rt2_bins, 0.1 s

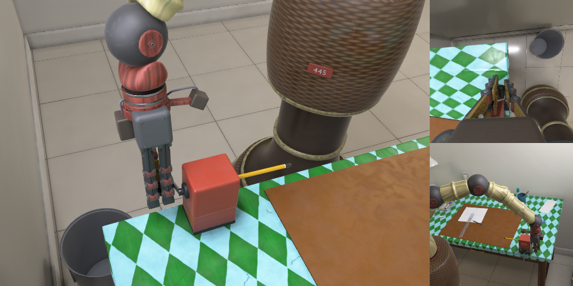R 708 -164 64, 12 13 -98, -70 -69 -17, 13. Camera 1086 82 622, -66 -26 -70, -40 91 4

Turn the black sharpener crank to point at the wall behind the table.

0 127 127 131 128 128 128 255
